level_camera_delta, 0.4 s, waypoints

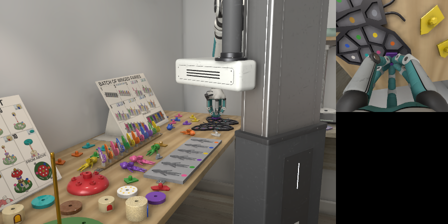R 258 377 1666, 0 100 0, 4 0 100, 7, tips 0 -13 145, 12 -4 145, 6 9 145, -6 8 145, -11 -4 145. Base. Camera 407, 0 21 98, 100 2 0

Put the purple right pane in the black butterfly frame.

R501504500500500500503t500499500i502500500m500501500r500501500l499500500 B500500500
